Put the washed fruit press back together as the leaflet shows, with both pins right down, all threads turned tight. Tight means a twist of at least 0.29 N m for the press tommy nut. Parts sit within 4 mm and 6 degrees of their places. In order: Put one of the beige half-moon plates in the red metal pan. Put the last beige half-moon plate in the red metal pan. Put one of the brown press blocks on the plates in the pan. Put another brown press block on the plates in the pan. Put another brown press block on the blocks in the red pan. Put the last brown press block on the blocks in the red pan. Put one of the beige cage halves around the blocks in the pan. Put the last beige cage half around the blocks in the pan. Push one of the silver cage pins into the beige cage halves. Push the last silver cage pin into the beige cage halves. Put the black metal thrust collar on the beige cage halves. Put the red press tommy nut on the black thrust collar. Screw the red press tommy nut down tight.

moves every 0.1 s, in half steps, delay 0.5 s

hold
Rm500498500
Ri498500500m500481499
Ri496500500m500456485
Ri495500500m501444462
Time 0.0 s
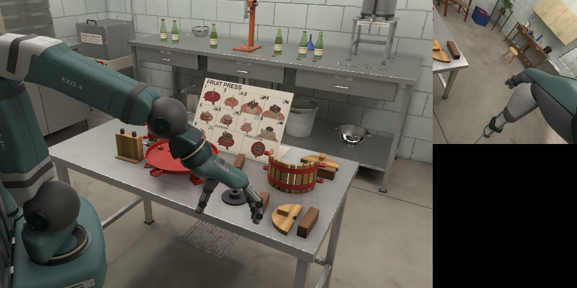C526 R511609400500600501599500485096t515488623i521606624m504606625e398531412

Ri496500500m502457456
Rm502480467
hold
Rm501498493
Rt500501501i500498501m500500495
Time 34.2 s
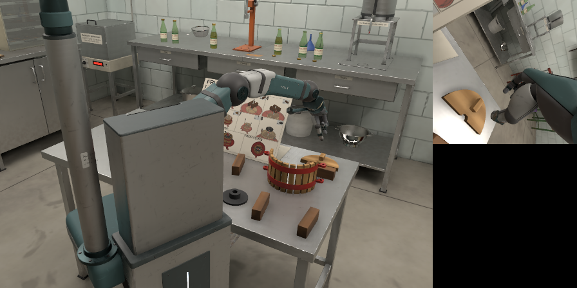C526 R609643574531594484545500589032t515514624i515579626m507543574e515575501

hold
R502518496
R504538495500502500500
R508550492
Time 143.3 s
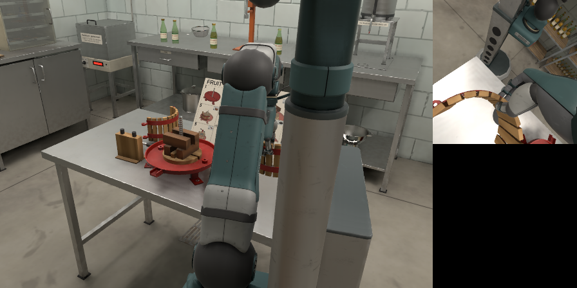C526 R543616489522591536463542417009t515535624i521558625m504559625e519539410

hold
hold
hold
B502500499
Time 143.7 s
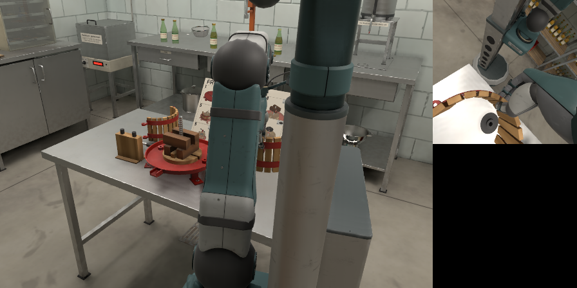C526 R535606478520591537466542416009t515535624i521558625m504559625e514534398

B509500497
R498498499 B518500494
B527500490
B536500487
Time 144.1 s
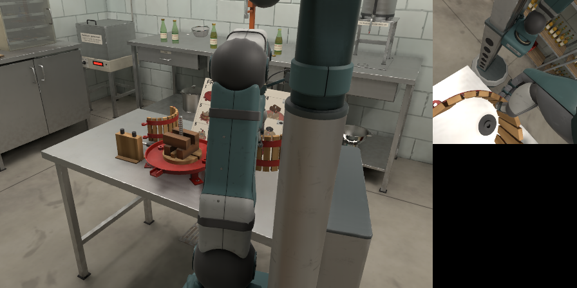C526 R534604477520591536467541415009t515535624i521558625m504559625e514533397

B544499484
B551499482
B557499482
B561499481
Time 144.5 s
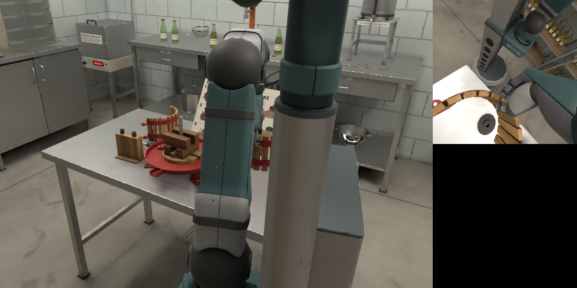C526 R532604478520591536466541415009t515535624i521558625m504559625e511533398

B565499478
B567498477
B568498477
B568499479
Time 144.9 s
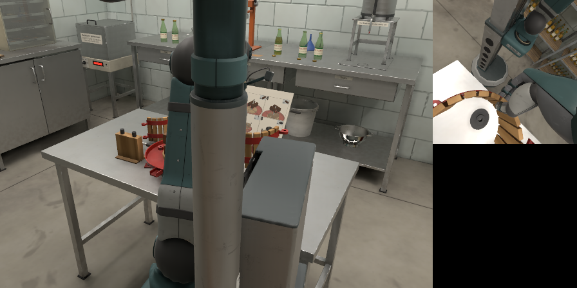C526 R519604483522591535462541417009t515535624i521558625m504559625e494533404

B566499480
B563499478
B558499480
B553499482
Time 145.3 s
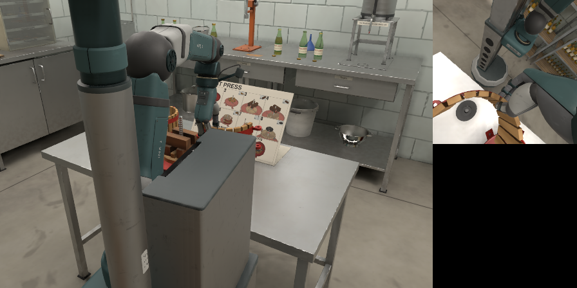C526 R500604492524591534457541420009t515535624i521558625m504559625e470533415

B546499484
B539499487
B530499491
B521499494
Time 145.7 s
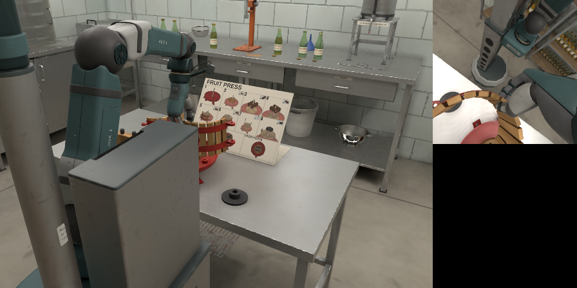C526 R480604502526591532451541423009t515535624i521558625m504559625e445533427

B512500497
hold
hold
hold
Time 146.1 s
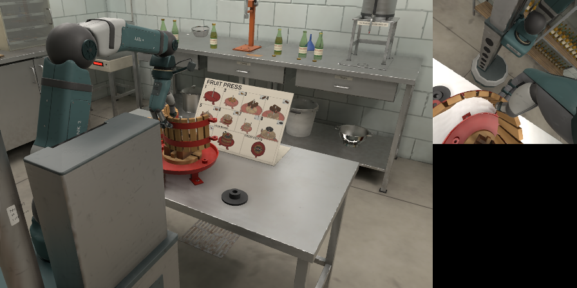C526 R467605510528591530448541425009t515535624i521558625m504559625e428533437

hold
hold
hold
R496494520500498500500
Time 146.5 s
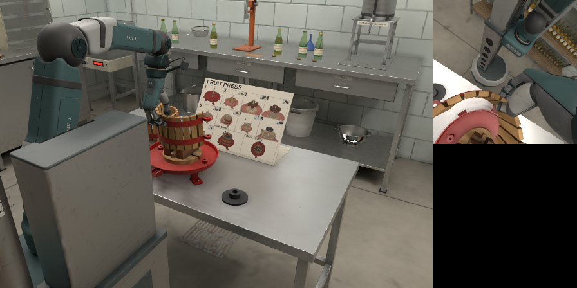C526 R463605513528591530447541426009t515535624i521558625m504559625e423533440

R491492542498494499500
R485490559497492501500
R483490571497490501500
R480498581497490501500
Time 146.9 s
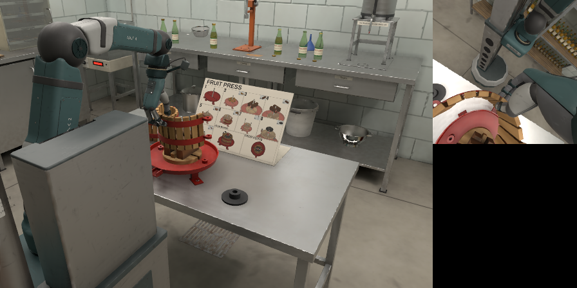C526 R463605512528591530447541426009t515535624i521558625m504559625e424533440

R482514582497490501500
R487540560
R494560530500496500500
R498566510
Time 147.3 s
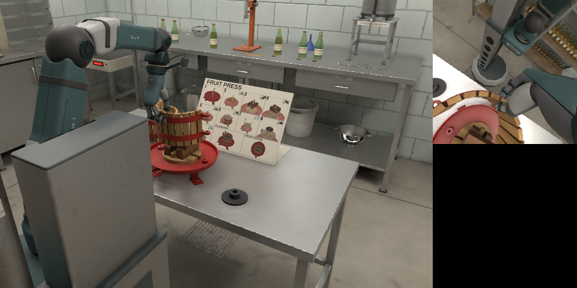C526 R461603520527592529449539424009t515535624i521558625m504558625e425536447

R499566502
R499562497t503513496i499490497m500496499
R499554497
R501538498
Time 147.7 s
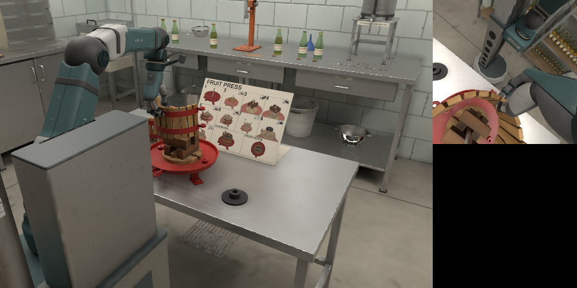C526 R458607537524593528454537419009t515535624i521558625m504559625e427544462

R500524500
R499512497
R498504499
hold
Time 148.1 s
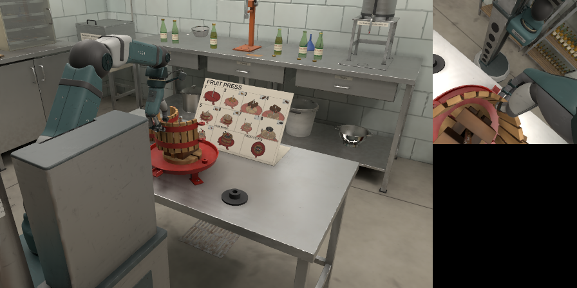C526 R457622538524593528455536419009t515534624i521558625m504559625e428547465

R500498500
hold
hold
Rt501514496i499490496
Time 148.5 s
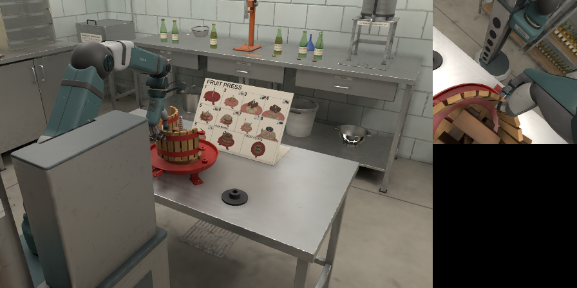C526 R457629538524593529455537419009t516534624i521558626m504558625e428548466

hold
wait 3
R498496499
hold
R498498499
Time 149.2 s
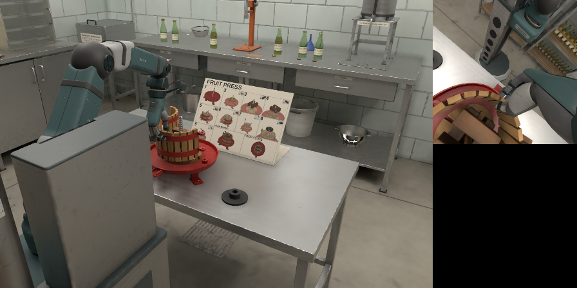C526 R458629538524593529455537419009t516534624i521558625m504558625e429548466

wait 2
R500506500
R500516500500498500500
R499520502497498501500
R501520503
R505518509
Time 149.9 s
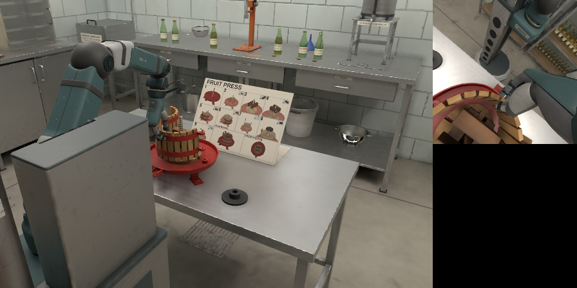C526 R457629538524593529455537419009t515534624i520558625m504558625e428548466

R509510515
R507506514
R505504509
R502502505
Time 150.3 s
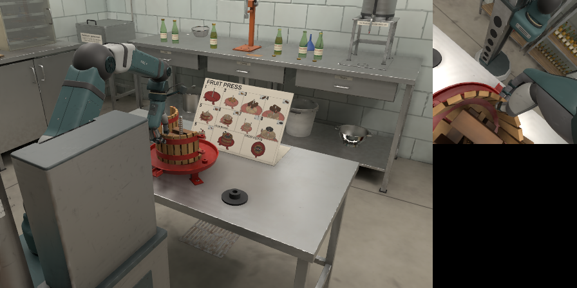C526 R457633538523593527455535418009t515534624i520558625m504558625e429549468

R501500503
hold
hold
hold
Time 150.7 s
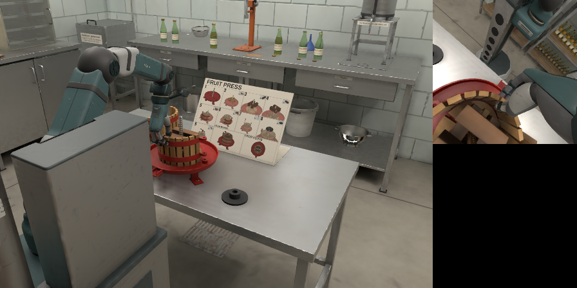C526 R459636541523593527455535418009t515534624i520558625m504558625e430552471

R500502500500500500500t500507498i500495498m500498499
Rt500499500i500501500m500501500
Rt500498500i500503500m500503500
Rt500496500i500505500m500505500
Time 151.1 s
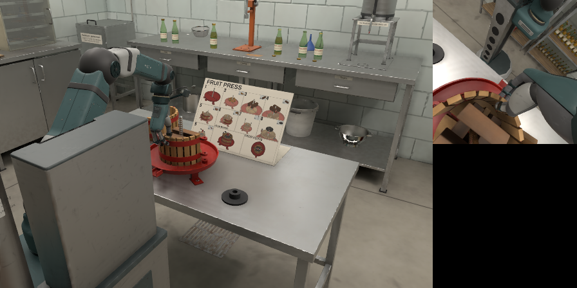C526 R459636542523593528455535418008t515534624i520557625m504558625e431552472

R498500499t500491500i500511500m500511500
Rt500490499i500510500
Rt500493499
Rt500498500
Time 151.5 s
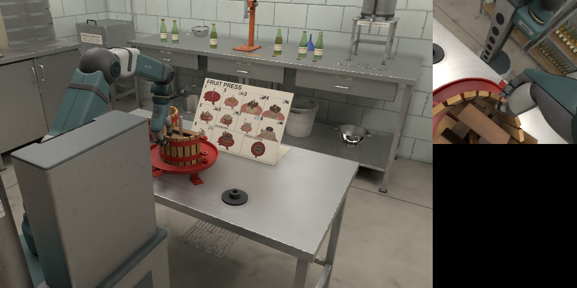C526 R460637542523593528455535418011t515533625i521558625m504558625e431553472

hold
hold
R500494500t500501500
R500486500
